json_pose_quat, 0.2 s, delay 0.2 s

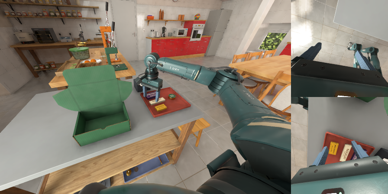R 509 -267 111, -1 0 -100, 89 45 -1, 74. L 353 484 187, 0 0 -100, 0 -100 0, 110. Base. Head -26 36. Camera 108 -38 447, 73 -35 -59, -43 -90 0
{"right": {"position": [0.509, -0.267, 0.111], "rotation": [0.003, -0.522, -0.853, 0.003], "gripper": 0.074}, "left": {"position": [0.353, 0.484, 0.187], "rotation": [0.000, -1.000, 0.000, 0.000], "gripper": 0.110}, "base": [0.000, 0.000, 0.000], "head": [-0.450, 0.631]}

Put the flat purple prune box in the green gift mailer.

{"right": {"position": [0.574, -0.316, 0.108], "rotation": [-0.002, -0.643, -0.766, 0.004]}, "head": [-0.448, 0.631]}
